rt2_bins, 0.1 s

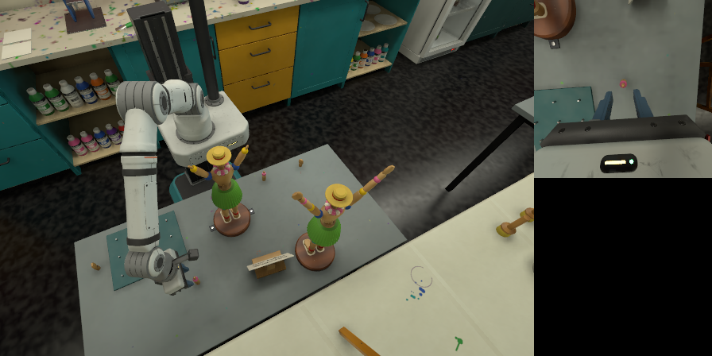R 609 -259 813, 1 21 -98, 100 -9 -1, 37. Base. Camera 924 -171 1662, -49 30 -82, 51 86 1

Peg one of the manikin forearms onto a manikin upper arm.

0 129 131 117 128 128 128 169 128 128 128
